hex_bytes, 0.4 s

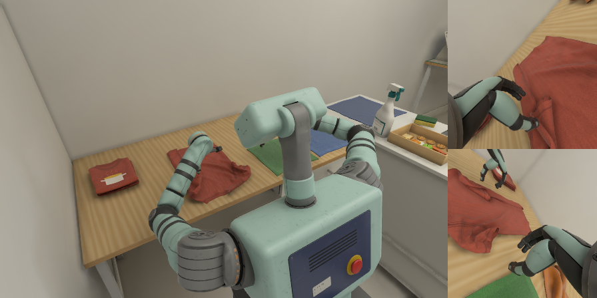R 123 626 993, -8 100 4, -89 -9 44, 31, tips 13 18 104, 18 61 105, 3 61 105. L -149 665 878, -2 100 1, 55 2 -84, 49, tips 12 -9 104, 18 -70 105, 4 -70 105. Base. Camera 1523, -2 55 84, 100 4 0

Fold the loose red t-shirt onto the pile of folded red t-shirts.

7697A37F38008008009F580080080080080080080080080091D7928F47A27F76D2638800800800800800800800800800800800800
